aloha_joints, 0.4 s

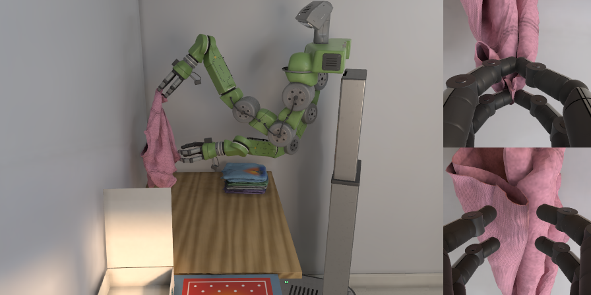R joints -61 19 11 77 95 69 133, 553 256 296, 97 15 -18, -16 99 -1, 37, tips 18 -27 147, 18 27 147, -18 26 146, -18 -27 147. L joints -1 20 86 46 34 -143 -34, 620 278 565, 61 34 -72, -31 93 18, 0, tips 19 3 147, 18 -6 148, -18 -11 145, -18 4 146. Torso joints 785. Base. Camera -151 1783 910, 31 -89 -33, -95 -33 -1
[-0.020, 0.353, 1.503, 0.795, 0.595, -2.499, -0.595, 0.00, 0.019, 0.003, 0.147, 0.018, -0.006, 0.148, -0.018, -0.011, 0.145, -0.018, 0.004, 0.146, -1.070, 0.328, 0.198, 1.351, 1.665, 1.204, 2.316, 0.30, 0.018, -0.027, 0.147, 0.018, 0.027, 0.147, -0.018, 0.026, 0.146, -0.018, -0.027, 0.147, 0.785, 0.000, 0.000, 0.000]

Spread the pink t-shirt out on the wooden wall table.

[-0.020, 0.352, 1.504, 0.796, 0.595, -2.499, -0.595, 0.00, 0.019, -0.024, 0.129, 0.018, 0.035, 0.118, -0.018, 0.024, 0.124, -0.018, -0.030, 0.121, -1.036, 0.374, 0.173, 1.295, 1.678, 1.133, 2.367, 0.29, 0.018, -0.027, 0.147, 0.018, 0.026, 0.147, -0.018, 0.026, 0.146, -0.018, -0.026, 0.147, 0.785, 0.000, 0.000, 0.000]
